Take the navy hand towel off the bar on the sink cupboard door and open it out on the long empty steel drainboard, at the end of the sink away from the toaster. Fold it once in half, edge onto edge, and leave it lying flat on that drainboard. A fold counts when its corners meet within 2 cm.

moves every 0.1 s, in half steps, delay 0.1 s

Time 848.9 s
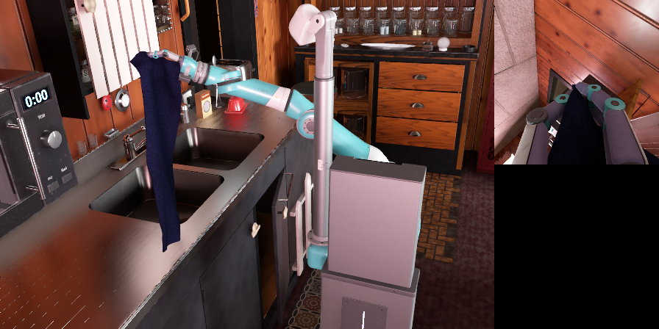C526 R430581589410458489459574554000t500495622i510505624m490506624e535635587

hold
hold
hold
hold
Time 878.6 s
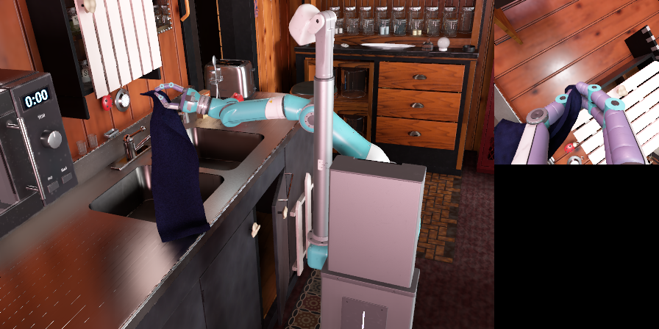C526 R426615615406466506534414538000t500495622i510505624m490506624e538634594

hold
hold
hold
hold
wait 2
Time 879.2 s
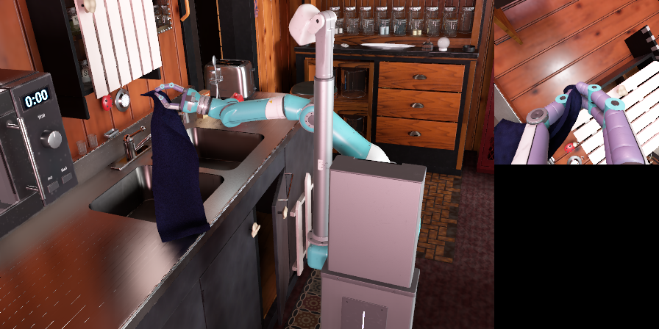C526 R426615615406466506534414538000t500495622i510505624m490506624e538634594

hold
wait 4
R498504506500502500500
R504508510498502500500
R512512514498504498500
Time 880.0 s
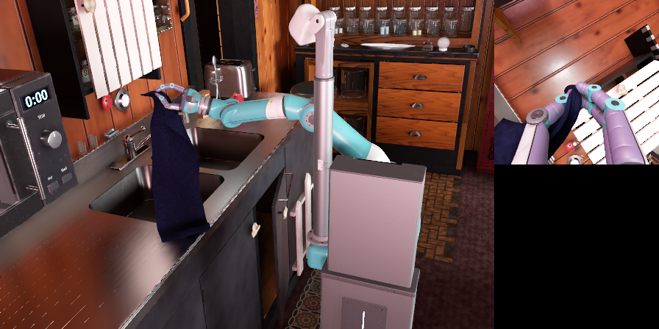C526 R427616616406466507534414539000t500495622i510505624m490506624e539633594

R519516521498506498500
R525522523496508496500
R529524523496510496500
R532522519496510498500
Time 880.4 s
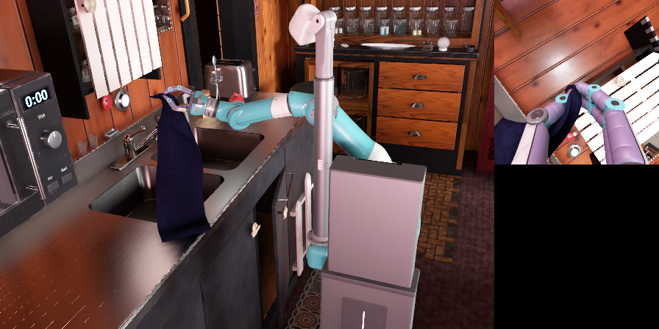C526 R433620620406468513534414539000t500495622i510505624m490506624e544628594

R534520517496510498500
R538518511494510496500
R540516505494510498500
R542514501494508498500
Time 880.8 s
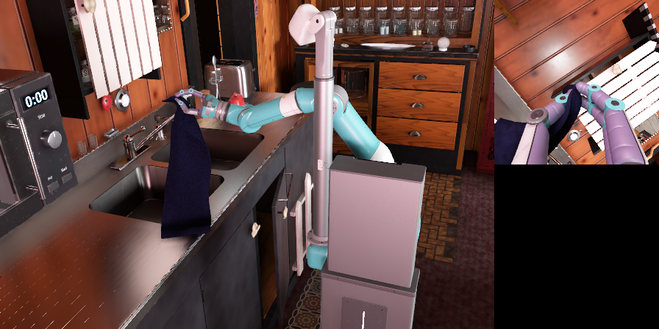C526 R442623622407470521536415539000t500495622i510505624m490506624e550623592

R542514499496506498500
R538512499496504498500
R532510501496504500500
R522508501
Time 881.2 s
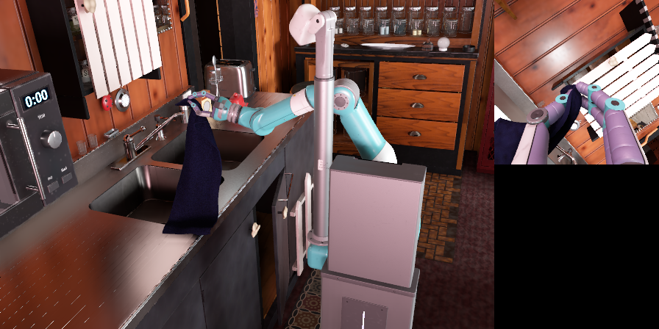C526 R451625622407471525537416540000t500495622i510505624m490506624e557619589

R514506502
hold
R500502502
hold
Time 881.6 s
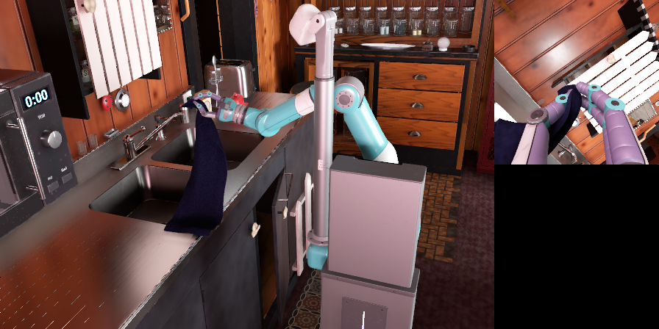C526 R454626622408471525537416540000t500495622i510505624m490506624e559618589

hold
hold
hold
hold
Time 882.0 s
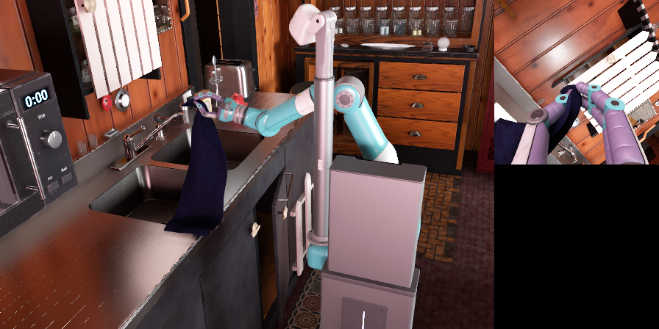C526 R454626622408472525537416540000t500495622i510505624m490506624e559618589

hold
hold
hold
hold
hold
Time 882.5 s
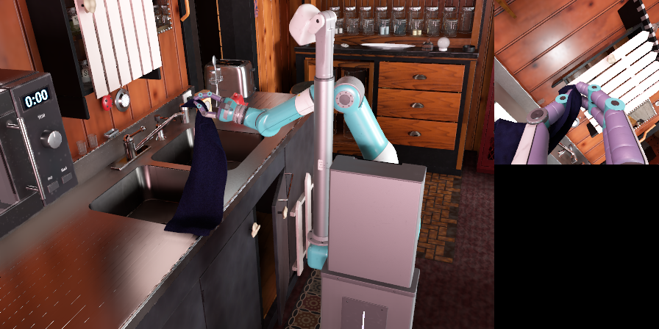C526 R454626622408472525537416540000t500495622i510505624m490506624e559618589

hold
hold
hold
hold
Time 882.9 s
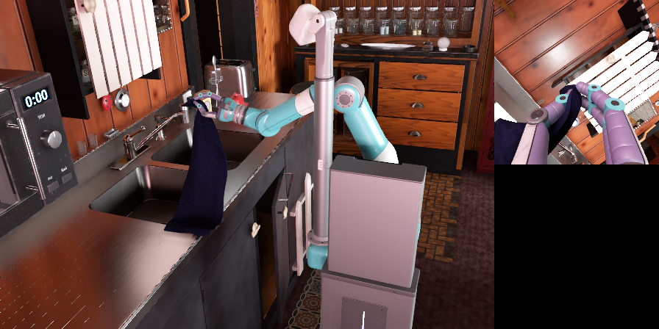C526 R454626622408472525537416540000t500495622i510505624m490506624e559618589

hold
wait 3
R496506508496500500500
R500512516492498500500
R501522526490496500500
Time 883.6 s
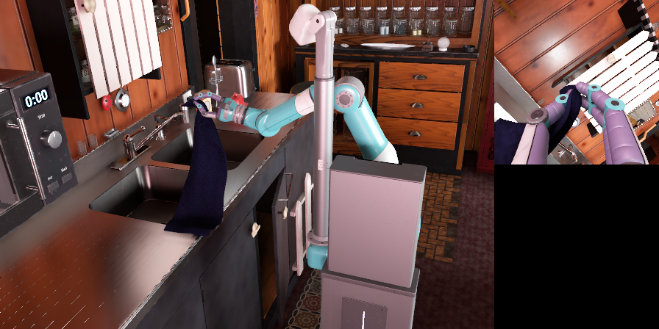C526 R454627622408472526537417542000t500495622i510505624m490506624e559618589

R505528534486496502500
R507534542482496504500
R507538546480494503500
R509540550478494501500
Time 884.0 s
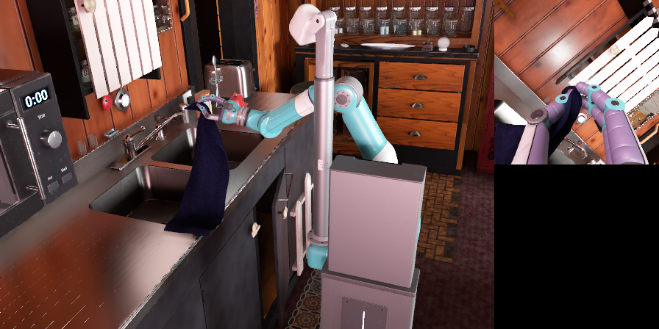C526 R456633630407473526537423552000t500495622i510505624m490506624e557619593

R509538550478494501500
R509538548478494503500
R507538546478494503500
R507540546476494503500
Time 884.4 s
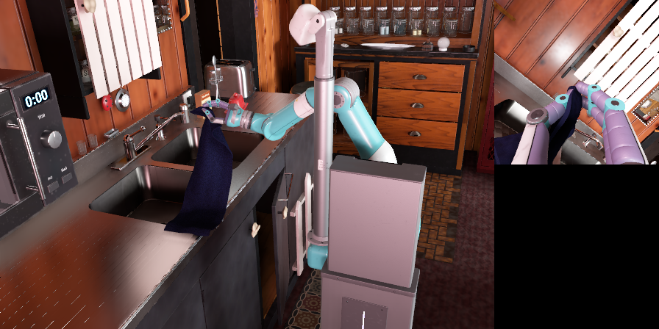C526 R458640639406475525535433565000t500495622i510505624m490506624e556622599

R507538544474494501500
R507536542474496501500
R505536540474496503500
R505536540472496503500
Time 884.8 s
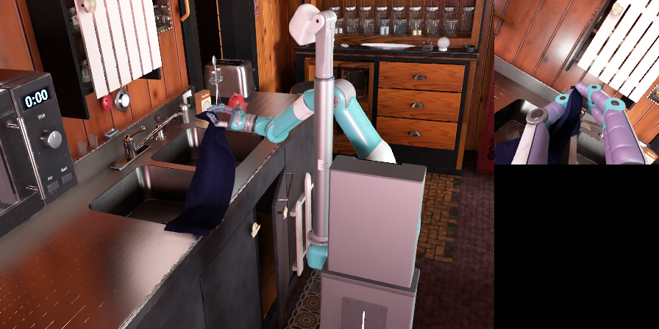C526 R461648648406479526533447578000t500495622i510505624m490506624e554625604

R505536540472496501500
R505532536476496501500
R503528532478496501500
R501522526484498502500
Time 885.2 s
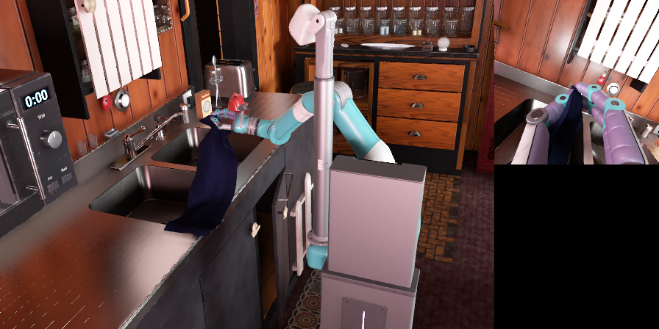C526 R462655655405482526531463587000t500495622i510505624m490506624e553628609

R500516518490500502500
R498508510494500500500
hold
R496502504500500500500
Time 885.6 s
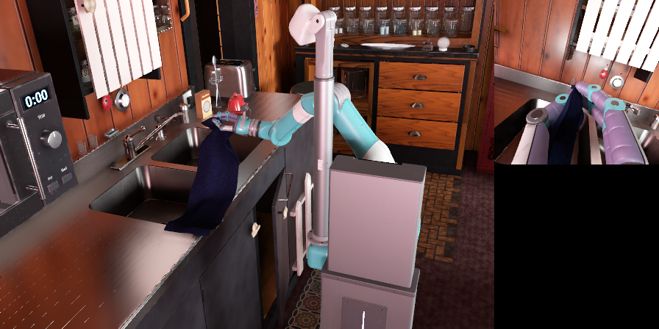C526 R463657658405483527531470590000t500495622i510505624m490506624e553629610

hold
hold
hold
R502504504498500500500
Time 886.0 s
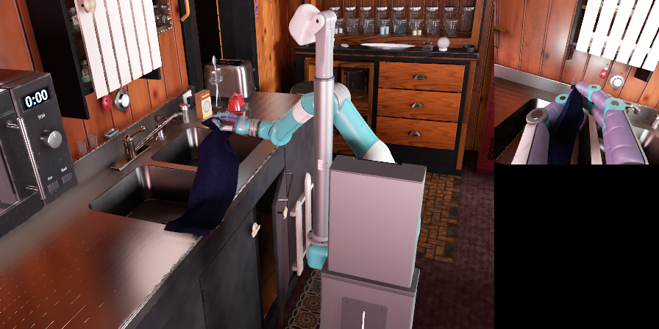C526 R463657658405483527531470590000t500495622i510505624m490506624e553629610

R506506506494500500500
R512510508490500500500
R518512510486498502500
R524514513482498502500
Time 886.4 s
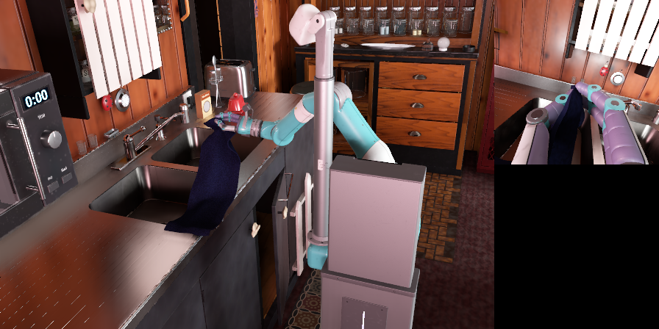C526 R466659660405484528531476592000t500495622i510505624m490506624e554628611

R526514515480500501500
R528516515478500501500
R526516513478500501500
R524516515482500502500
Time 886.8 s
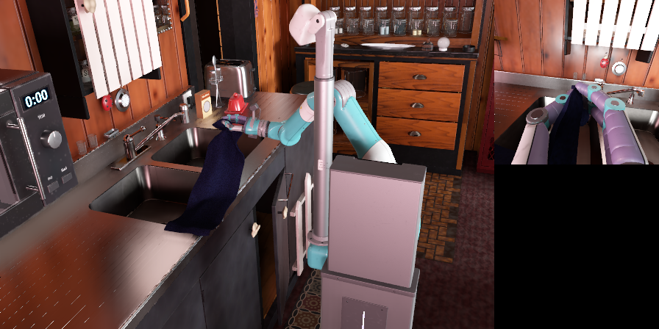C526 R473661662405487530531491595000t500495622i510505624m490506624e557627611

R522514513484500500500
R516510510488498500500
R508508506492500500500
R502506504496500500500
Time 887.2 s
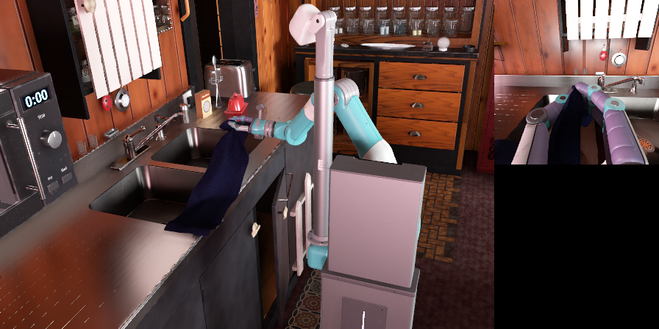C526 R477663664405490530531499595000t500495622i510505624m490506624e559626612

hold
R496502504
hold
hold
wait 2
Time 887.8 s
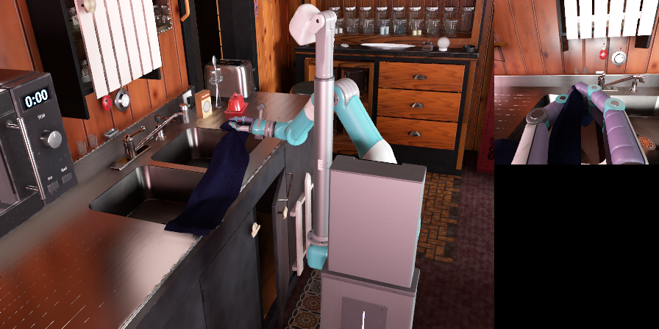C526 R477663664405490530530500595000t500495622i510505624m490506624e559626612

hold
hold
hold
hold
R498504506498500500500
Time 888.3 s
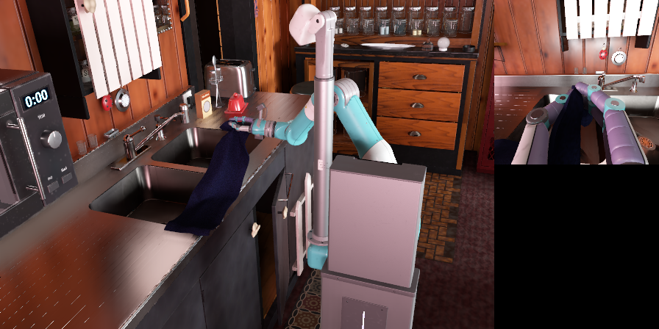C526 R477663664405490530530500595000t500495622i510505624m490506624e559626612

R500504510494500500500
R504508514490500500500
R506510518488500500500
R507512522486500498500
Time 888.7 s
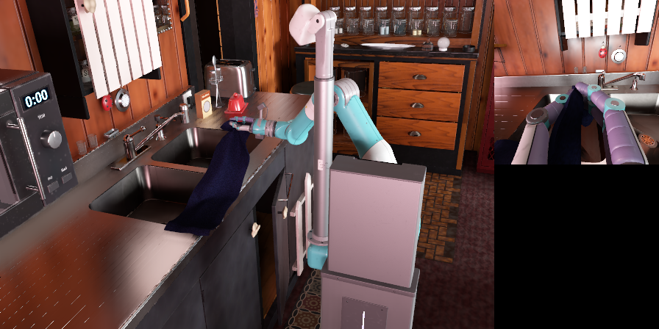C526 R478664666405491531530504595000t500495622i510505624m490506624e560626613

R509512526484500498500
R511512528482502498500
R509512526482502498500
R507512524484500500500
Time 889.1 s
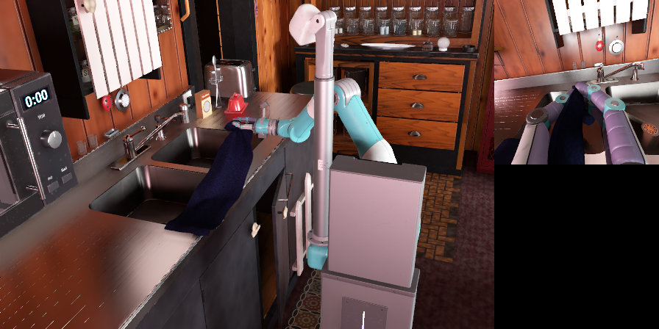C526 R480666670405496532531515594000t500495622i510505624m490506624e561627615

R507512522486500500500
R506508516490500498500
R502506512492500498500
hold
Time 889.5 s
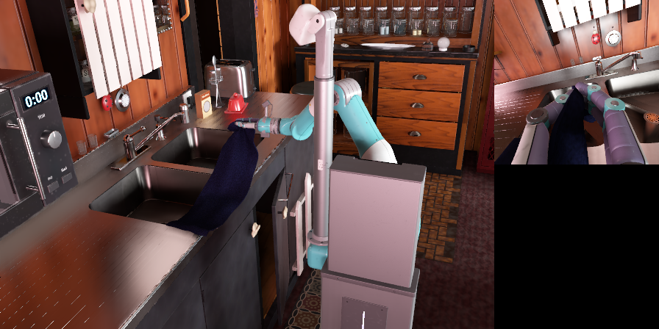C526 R482668674405500532531523592000t500495622i510505624m490506624e562627617

hold
hold
hold
hold
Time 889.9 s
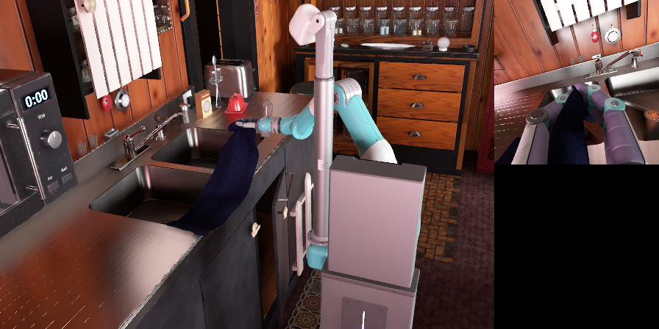C526 R483668674405501532531524592000t500495622i510505624m490506624e562627617

hold
hold
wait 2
R496510508498500500500
R494518514496500500500
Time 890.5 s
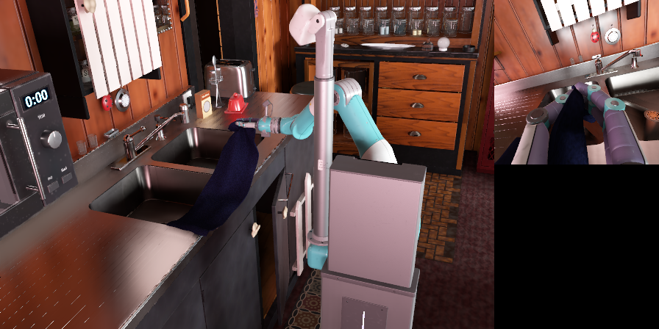C526 R482668674405500532531524592000t500495622i510505624m490506624e562628617

R489528522492502498500
R485536528490502496500
R483544532488502496500
R485548536486502496500
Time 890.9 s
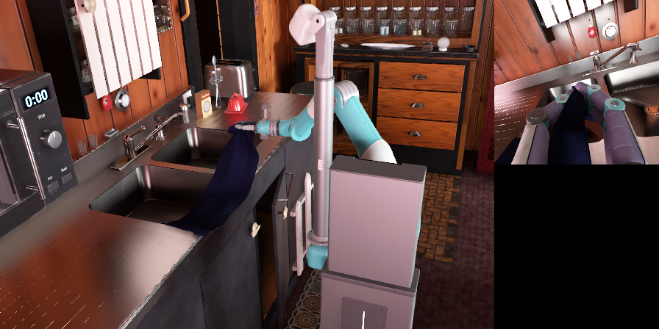C526 R481674678406504533532529590000t500495622i510505624m490506624e559632621

R485548536486502496500
R487548536486504496500
R491546538486504496500
R495546542488504496500
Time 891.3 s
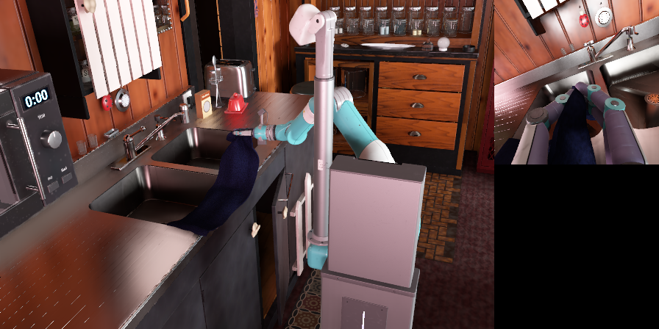C526 R478684685406510534535537586000t500495622i510505624m490506624e556639627

R499544542488504496500
R499544542488504496500
R501544542488504496500
R501544544488504496500
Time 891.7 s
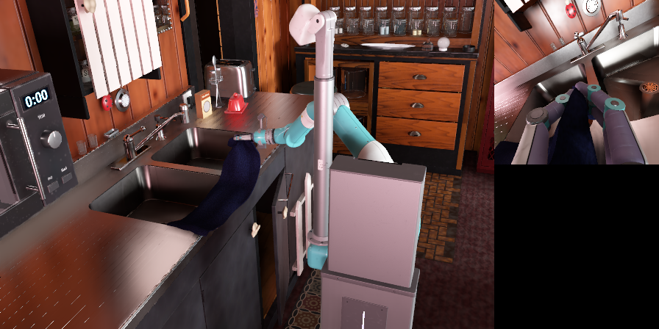C526 R479693694408516535538543582000t500495622i510505624m490507624e556647632

R501544542488504498500
R501544540490504498500
R503546540490506496500
R503546540490506498500
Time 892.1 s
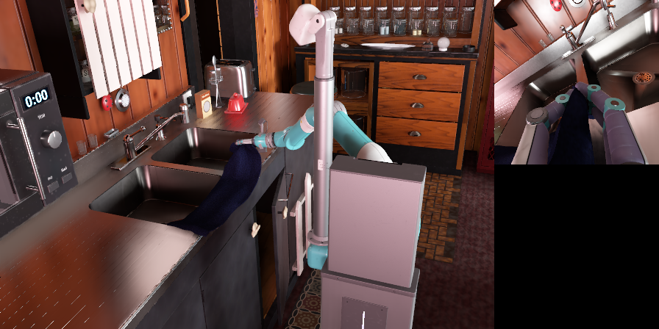C526 R480702702409520536541549577000t500495622i510505624m490507624e555655637

R503544536490504498500
R505544536492504498500
R505544534492506498500
R503540532492506500500
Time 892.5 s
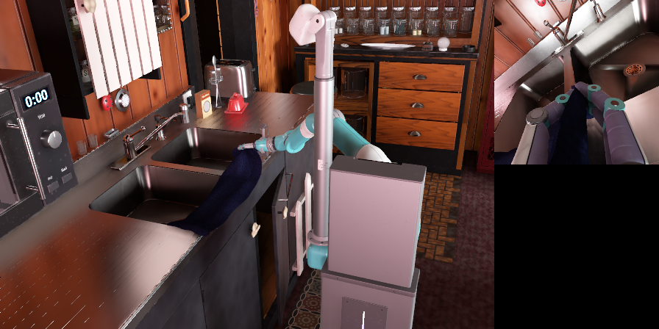C526 R481711709411524538545553572000t500495622i510505624m490507624e555664641

R501530526
R499522520496502498500
hold
hold
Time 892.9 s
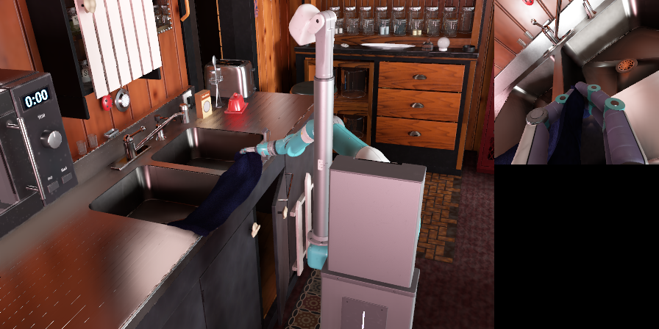C526 R482716713412526539547555569000t500495622i510505624m490507625e556668642

R496504506500500500500
hold
R494502504
R492494498504498500500
R490482490506494500500
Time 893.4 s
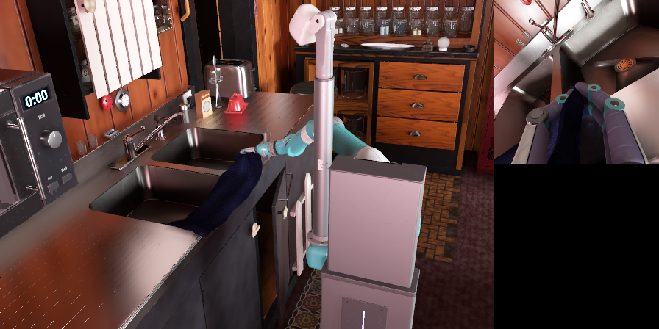C526 R482716712412526539547555569000t500495622i510505624m490507625e555668642

R487464480512492498500
R483448472516488498500
R479440463518488498500
R477436457520486499500
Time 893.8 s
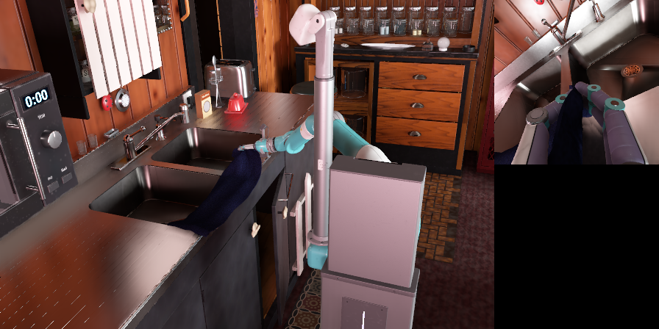C526 R480707706409523536542548577000t500495622i510505624m490507624e555658639

R475434451522486499500
R473434449524488499500
R471436449524488499500
R469436445524488499500
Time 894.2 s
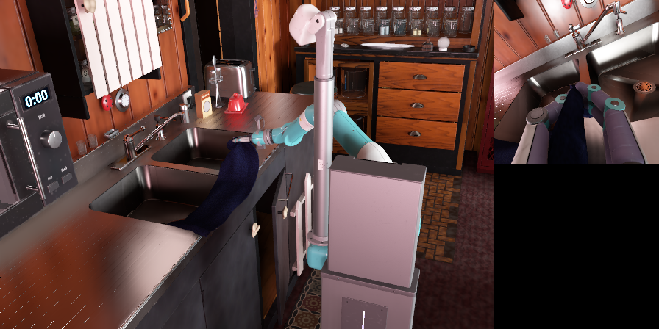C526 R476692695407518531536534587000t500495622i510505624m490507624e555647632

R469438443524488499500
R468440441526488499500
R468442439528488497500
R466448437528488497500
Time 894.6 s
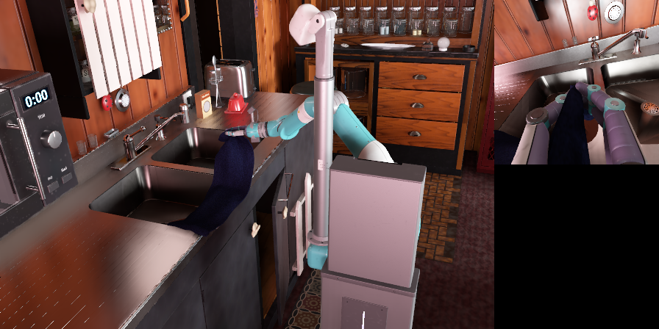C526 R470679682405513527529516594000t500495622i510505624m490506624e554637623

R466454435528486497500
R464460433528486495500
R464474431528486493500
R464490427528486491500
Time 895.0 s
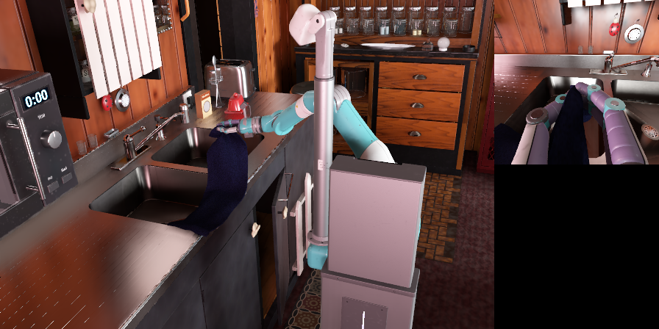C526 R463669667403512520520495598000t500495622i510505624m490506624e554631615

R464502427528486489500
R464514425528484487500
R464524427528484487500
R466530429528482489500
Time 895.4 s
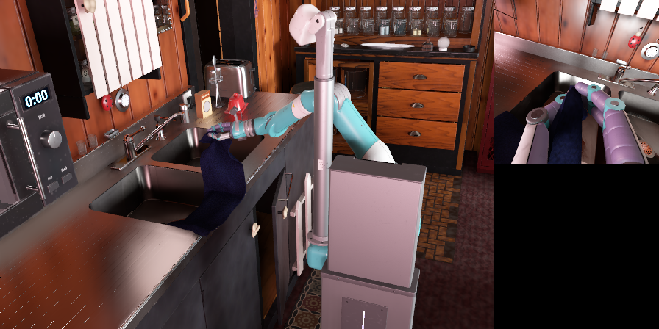C526 R456670651402516513508473596000t500495622i510505624m490506624e551629609

R468538433528482489500
R468544435528482489500
R468550437526482489500
R470552437526480489500
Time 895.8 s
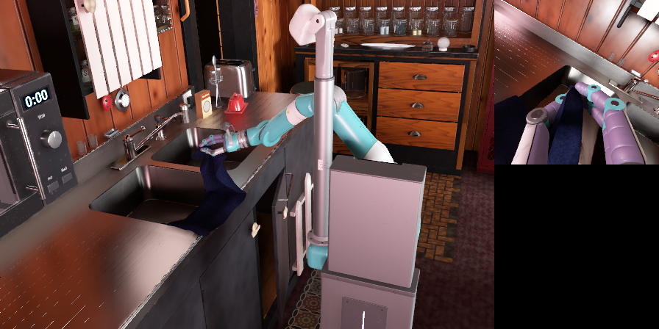C526 R450678636403522505494454589000t500495622i510505624m490506624e547630605

R470550439526480491500
R470552441526482493500
R471556447524484493500
R471560451522484493500
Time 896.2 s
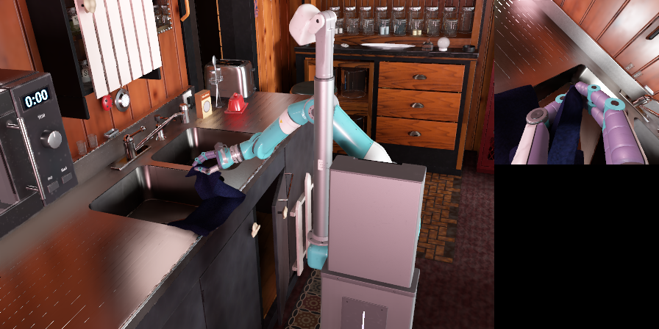C526 R445688622404528497480439576000t500495622i510505624m490506624e541634602

R471558453520484495500
R471558455520486495500
R473556459518488496500
R475552465516490496500
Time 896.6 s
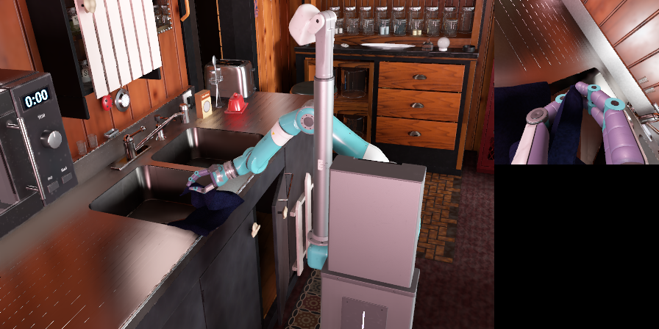C526 R440700612406533492470429563000t500495622i510505624m490506624e534640600

R475546473512492498500
R477538479510494498500
R480530487506496500500
R486520494504498500500
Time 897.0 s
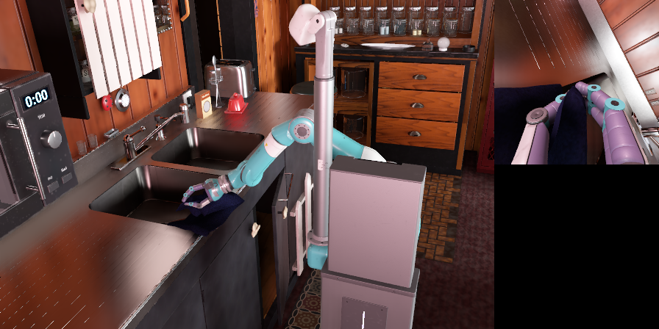C526 R436709606407535490466424555000t500495622i510505624m490506624e530646598

hold
R494504502
hold
hold
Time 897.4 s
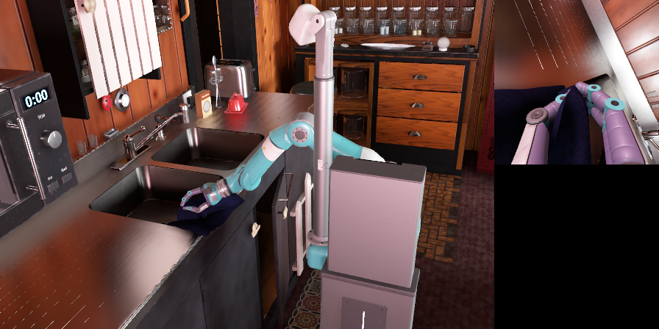C526 R435711606407534490466423554000t500495622i510505624m490506624e529647598

hold
hold
hold
hold
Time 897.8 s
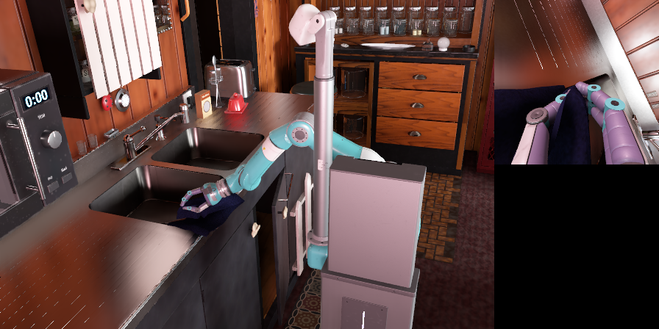C526 R435711606407534490466423554000t500495622i510505624m490506624e529647598

hold
R498494508498502502500
R502484514492504504500
R507470524486506508500
R511460532482510512500
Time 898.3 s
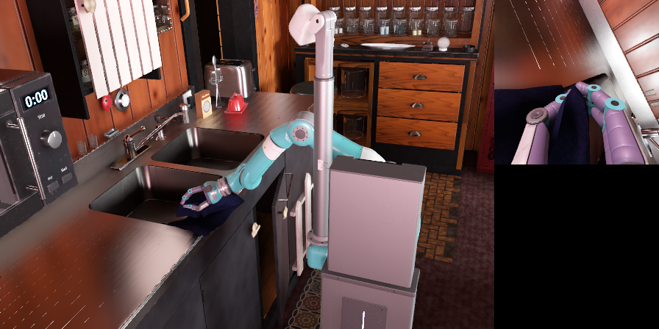C526 R436708607406532491469425558000t500495622i510505624m490506624e531645599

R515452540478512513500
R517448542476514513500
R517448542476514513500
R515450542476512515500
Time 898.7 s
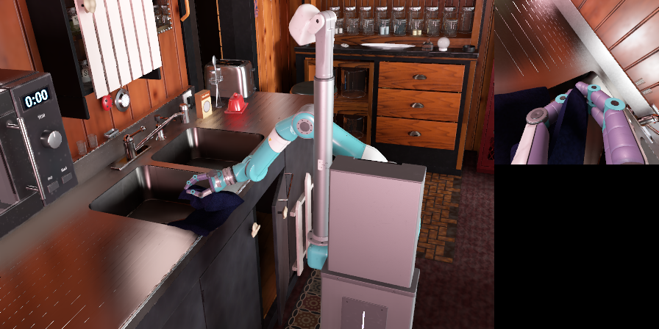C526 R440697615403522495481433572000t500495622i510505624m490506624e536639602

R515454542476512515500
R515458542476510515500
R515464542476508515500
R515468542474508517500
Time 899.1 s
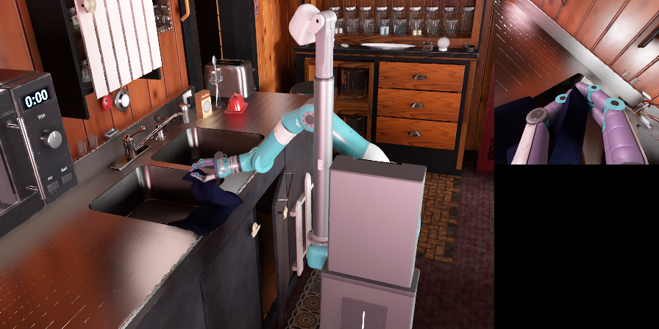C526 R444687624401511500494446584000t500495622i510505624m490506624e540636604

R513470540474508517500
R513472540476508517500
R513472540476506517500
R515472542476506517500
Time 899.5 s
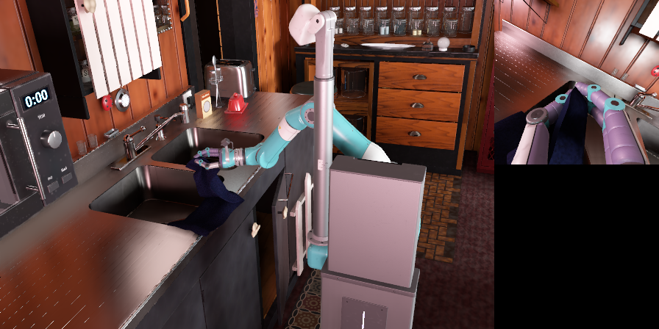C526 R448680632400499505505462592000t500495622i510505624m490506624e542636607

R513474540476506517500
R511476536478508515500
R507482526484506512500
R504490518490504508500
